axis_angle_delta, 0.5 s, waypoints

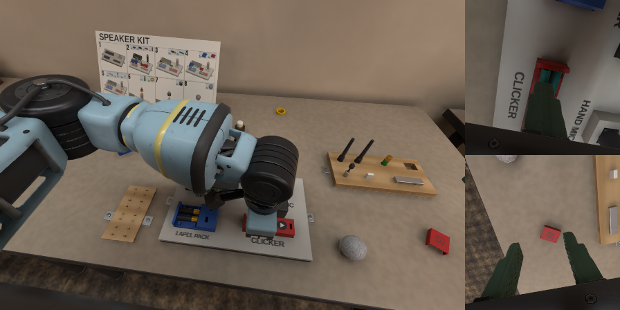R 416 -360 211, 1 0 -100, 100 1 1, 48. L 391 -18 55, 6 1 -100, 100 1 6, 0. Base. Camera 208 10 480, 66 9 -75, 13 -99 0

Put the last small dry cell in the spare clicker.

right position: 0.0 0.0 0.0; rotation: 0.52 -0.17 -0.84 0.6
left position: 0.1 0.0 -1.4; rotation: 0.01 1.00 -0.01 3.3
base: 0.0 0.0 0.0
